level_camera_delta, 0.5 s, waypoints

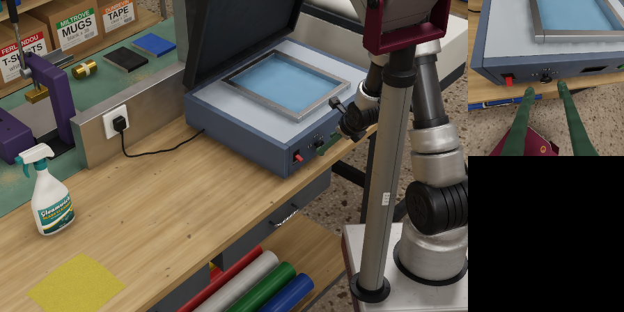R 232 1179 1505, -26 80 54, 67 -26 70, 50. Camera 1274, -2 63 78, 100 3 0

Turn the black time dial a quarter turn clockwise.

R481529531511496511496
